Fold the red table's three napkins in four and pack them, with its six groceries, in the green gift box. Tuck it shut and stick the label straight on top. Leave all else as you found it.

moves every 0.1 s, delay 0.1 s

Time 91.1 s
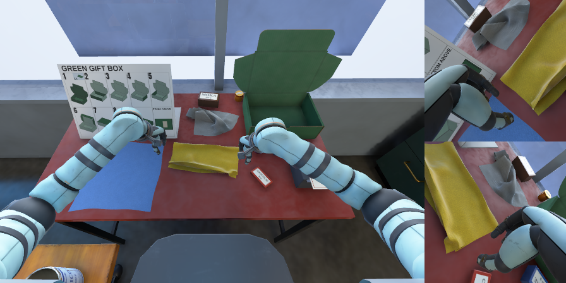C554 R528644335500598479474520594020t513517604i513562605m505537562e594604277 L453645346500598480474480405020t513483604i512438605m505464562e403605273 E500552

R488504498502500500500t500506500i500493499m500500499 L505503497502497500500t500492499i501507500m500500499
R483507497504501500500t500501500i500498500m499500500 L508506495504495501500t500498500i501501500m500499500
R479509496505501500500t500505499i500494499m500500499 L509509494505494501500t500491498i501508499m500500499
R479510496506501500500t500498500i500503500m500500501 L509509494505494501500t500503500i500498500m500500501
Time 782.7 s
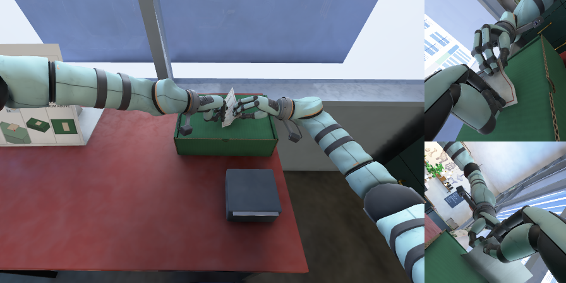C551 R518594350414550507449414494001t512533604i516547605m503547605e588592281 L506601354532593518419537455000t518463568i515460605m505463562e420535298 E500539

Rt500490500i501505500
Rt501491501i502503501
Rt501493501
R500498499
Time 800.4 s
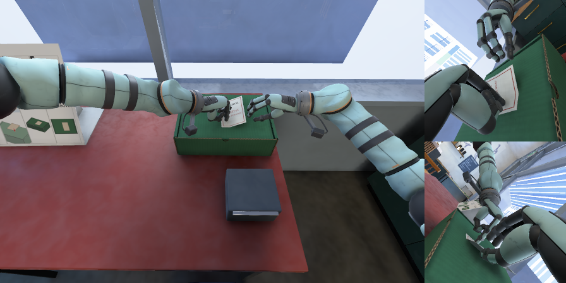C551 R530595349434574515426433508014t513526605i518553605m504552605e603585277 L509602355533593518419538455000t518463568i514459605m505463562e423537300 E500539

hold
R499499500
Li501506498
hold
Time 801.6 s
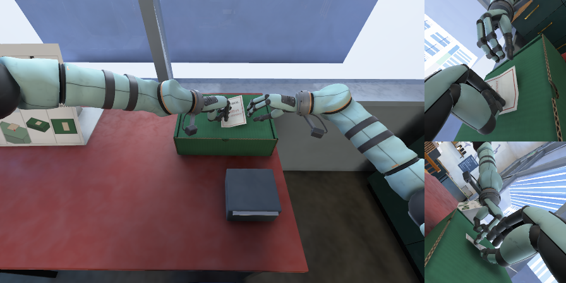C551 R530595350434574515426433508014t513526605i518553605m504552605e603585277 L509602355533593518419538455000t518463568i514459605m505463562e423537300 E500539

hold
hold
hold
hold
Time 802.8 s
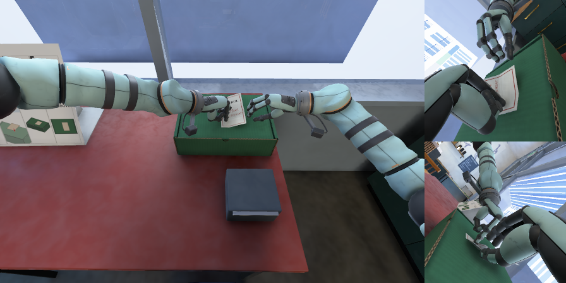C551 R530595350434574515426433508014t513526605i518553605m504552605e603585277 L509602355533593518419538455000t518463568i514460605m505463562e423537300 E500539

R507491499t500492500i500509500m500509500 L499493503
R512487498t500486500i500514500m500514500 L499493511
R515485496t500483500i500517500m500516500 L498496517i500499500
R517484495499501500500t500483500i500516500m500516500 L498500513
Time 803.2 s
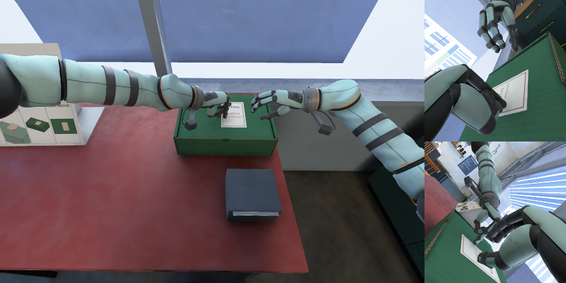C551 R534591349434574515426433508033t513517605i518563606m504562605e605583276 L509601358532593518419537455000t518463568i515463603m505463562e423536299 E500539

R516485495499504499500 L499504506e502515502
R515486494499507499500 L500504502e501514502
R515487494498511499500 L499504500
R514487493498512498500 L499503499
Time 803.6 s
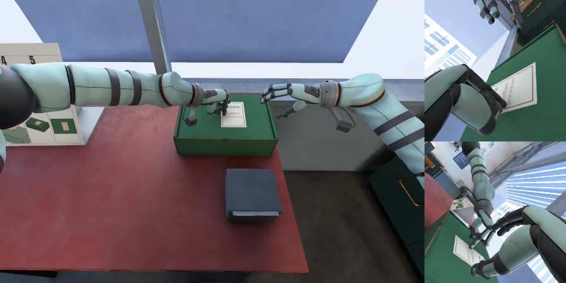C551 R541585347437575519426434515060t513503605i518576606m504575605e611580272 L508602361533593518419537455000t518463568i515463603m505463562e424541300 E500539

R514487493498512498500e515495483
R513488492498512498500 L500498502
R513488492498513499500 L500493506i499498501
R512488490498513499500 L500493516
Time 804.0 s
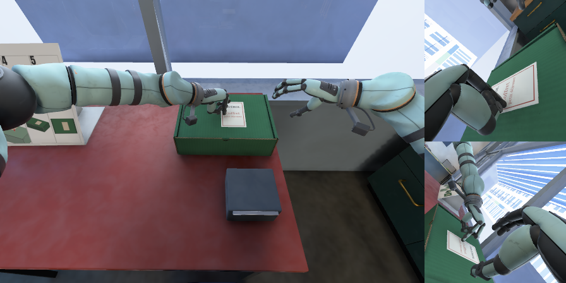C551 R548580345443578528429437531061t513502605i518576606m504575605e619577264 L508602362532593518419537455000t518463568i515463603m505463562e424541300 E500539

R512488488498512498500 L500496524
R511488488498512498500 L500500519i500498501
R511489488498512498500 L499503510
R510490487498512499500 L499504503
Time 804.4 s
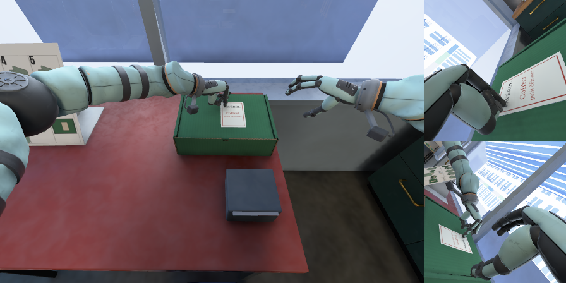C551 R554576340452580536435440546061t513502605i518576606m504575605e626569254 L509601371532593518419537455000t518463568i515461604m505463562e429546301 E500539

R509491487498512499500 L499504499
R507493489498510499500
R504495493498506499500 L500503499
R502497497499503499500 L502499499
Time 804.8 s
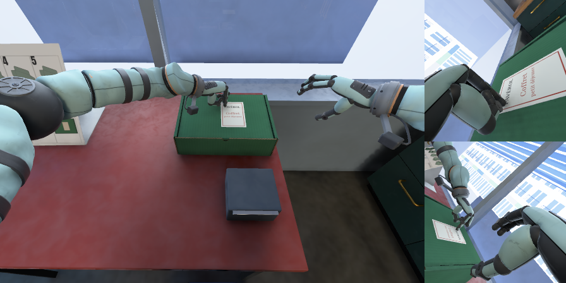C551 R558573336459582541442442558061t513502605i518576606m504575605e631556247 L509602372533593518419537455000t518463567i515459605m505463562e430548302 E500539

L504495499i499500500
L510494498
L515495497
R499498497 L512499497
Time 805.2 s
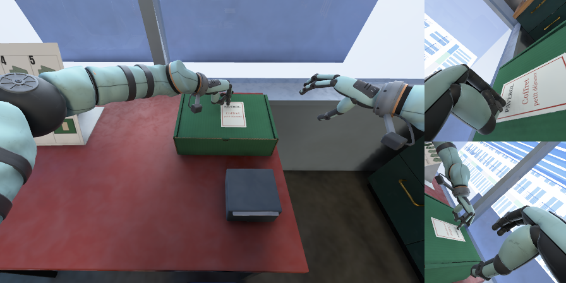C551 R559573335460582541443443559061t513502605i518576606m504575605e632553244 L512601371532593518419537455000t518463567i514460605m505463562e432546302 E500539

L506503497
L501505498
L499504499
L499504499
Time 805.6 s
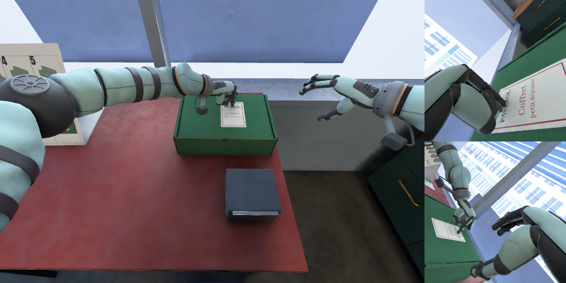C551 R558573335460582541443443559061t513502605i518576606m504575605e632553245 L515602371533593518419537455000t518463567i514459605m505463562e435547303 E500539

L499503499i500501500
L500499497
L500495493
L499494482
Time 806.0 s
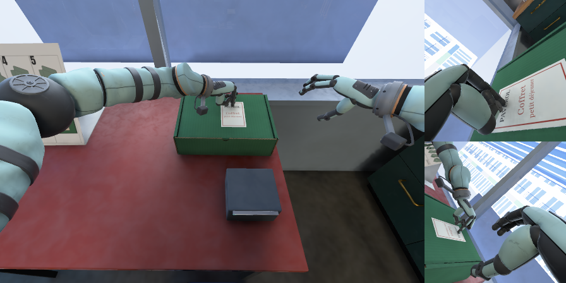C551 R559573336460582541443443559061t513502605i518576606m504575605e632553245 L515602371532593518419537455000t518463567i514459605m505463562e435547302 E500539

R498497497500500500500 L498495472
R498497497 L498499476
L498503487
L499505495
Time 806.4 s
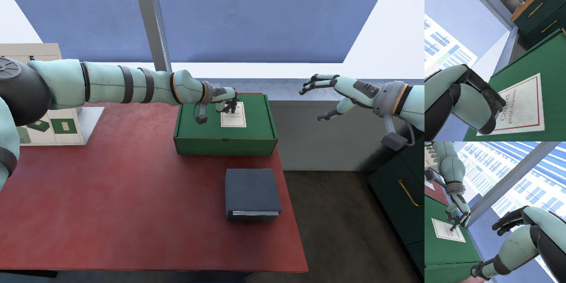C551 R558572335460582541443443559061t513502605i518576606m504575605e632553245 L515601362532593519419537455000t518463567i514460605m505463562e430540302 E500539

L500505498
hold
hold
L500499497
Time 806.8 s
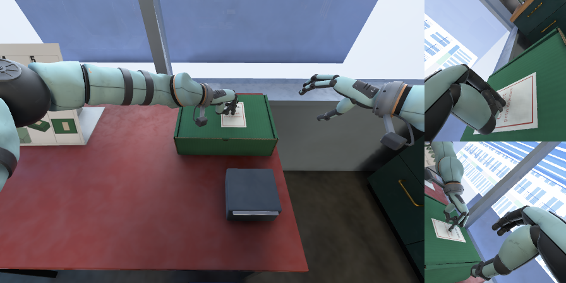C551 R558573336460582541443443559061t513502605i518576606m504575605e632553245 L515602362533593519419538455000t518463567i514460605m505463562e430541302 E500539

L499494493
L499493483
L499495473
L498499478
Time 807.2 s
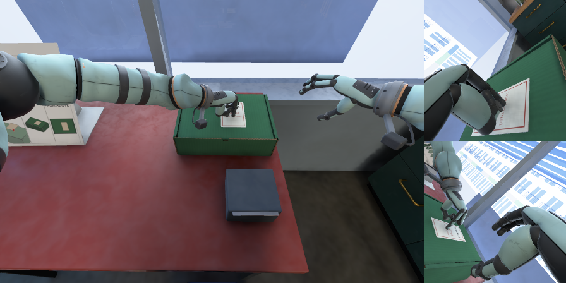C551 R558573335460582541443443559061t513502605i518576606m504575605e632553244 L514601356533593518419537455000t518463567i514460605m505463562e428536300 E500539

L499503487
L499506495
L499505498
L499503499
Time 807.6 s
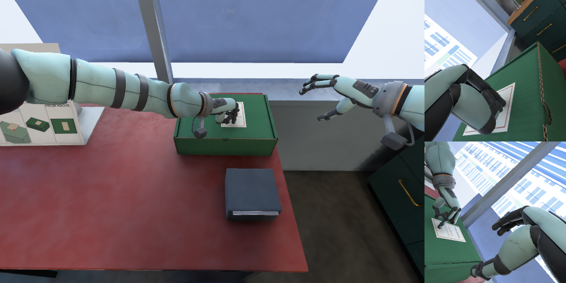C551 R558573335460582541443443559061t513502605i518576606m504575605e632553245 L514602352533593518419537455000t518463567i514460605m505463562e427534300 E500539

hold
hold
L501498500
L504493499
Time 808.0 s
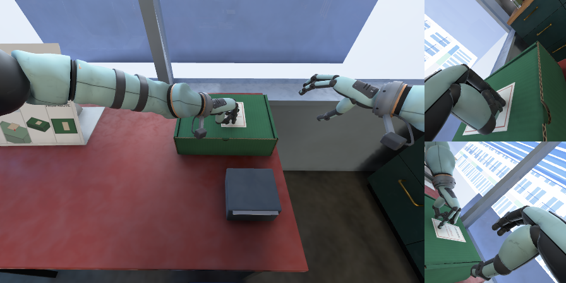C551 R558573336460582541443443559061t513502605i518576606m504575605e632554245 L514602352533593518419538455000t518463567i514460605m505463562e427534301 E500539

L511493498
L516495497
L512500498
L506503498
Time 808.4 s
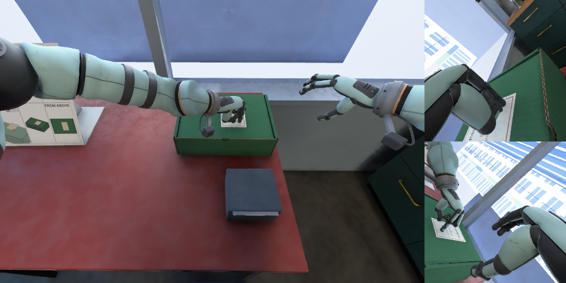C551 R558573335460582541443443559061t513502605i518576606m504575605e632553245 L520601351532593518419537455000t518463567i514460605m505463562e432532300 E500539

L501505499
L499505499
L499504499
L499503500
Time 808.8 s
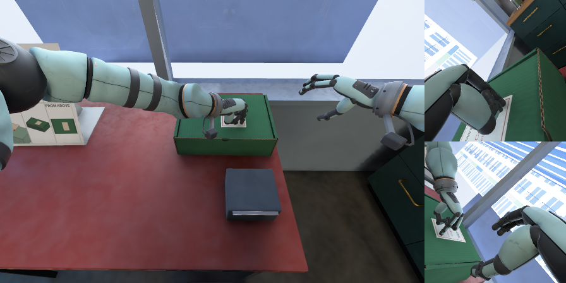C551 R558572336460582541443443559061t513502605i518576606m504575605e632553245 L521602352533593518419538455000t518463567i514459605m505463562e433534301 E500539

L500498502
L500493506
L500493516
L499495523
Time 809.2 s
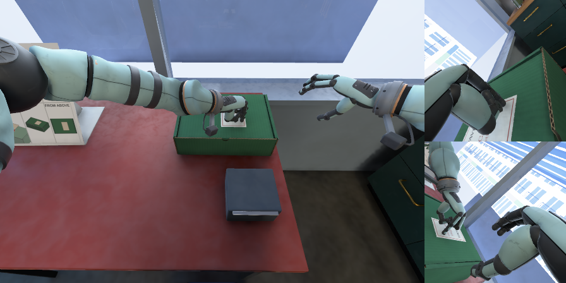C551 R558573336460582541443443559061t513502605i518576606m504575605e632553245 L521601353532593518419537455000t518463567i514460605m505463562e434533301 E500539

L499499519
L499503510
L499505503
L499504500
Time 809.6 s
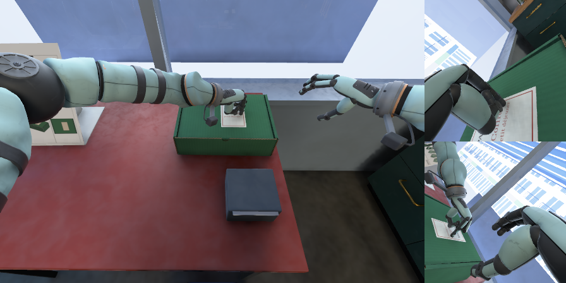C551 R558572335460582541443443559061t513502605i518576606m504575605e632553245 L521602361532593518419537455000t518463567i515460604m505463562e435539302 E500539

Li500499500
hold
L499499502
L499494506i500498501
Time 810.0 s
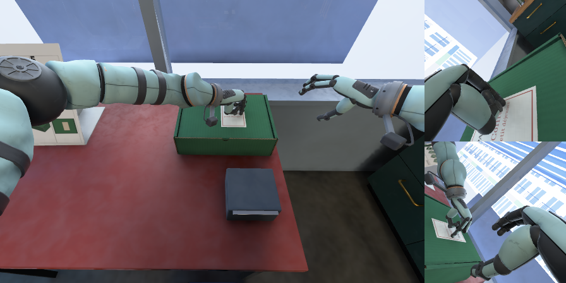C551 R558573336460582541443443559061t513502605i518576606m504575605e632553246 L521602362533593518419537455000t518463567i515460604m505463562e436540303 E500539

L500493517i499497501
L500495523i500501500
L499500518e512523501
L499504509
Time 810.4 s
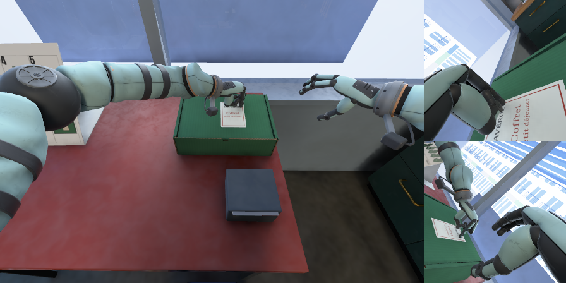C551 R558573335460582541443443559061t513502605i518576606m504575605e632553245 L521600368532593518419537455000t518463567i514458605m505463562e439543302 E500539

L499505503
L499504499
hold
hold
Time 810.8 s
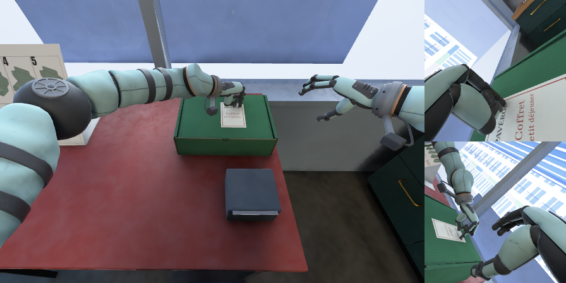C551 R558573336460582541443443559061t513502605i518576606m504575605e632553246 L521602371533593518419537455000t518463567i514460605m505463562e441549303 E500539

L499504500
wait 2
L499501499
L499497499
L498492499
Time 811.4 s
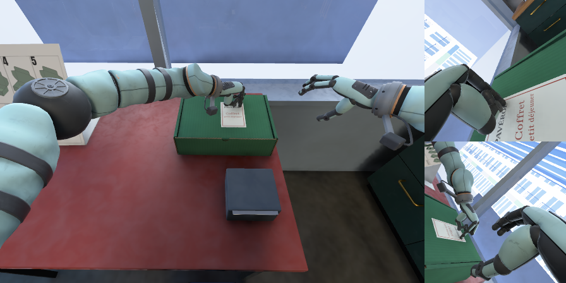C551 R558573336460582541443443559061t513502605i518576606m504575605e632554246 L521602371533593518419537455000t518463567i514460605m505463562e440548303 E500539

L498486498
L497482497
R499498497 L496482496500499500500
L492482495500496500500
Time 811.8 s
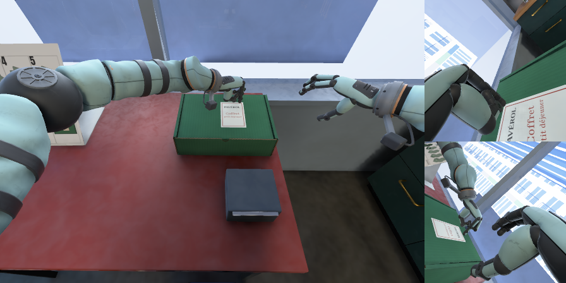C551 R558573335460582541443443559061t513502605i518576606m504575605e632553245 L520598371532593518419537455000t518463567i515460605m505463562e439544302 E500539

L486483494500494500500
L479483492500494500500
L474483490500494500500
L469482488500494500500
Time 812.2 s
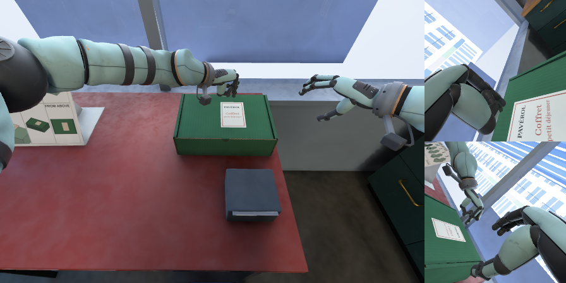C551 R558573335460582541443443559061t513502605i518576606m504575605e632553245 L513590369531593521423537448000t518463567i515460605m505463562e434533301 E500539

L466482487500494501500
L464484486499494501500
L464485486499494500500
L464486486500494500500
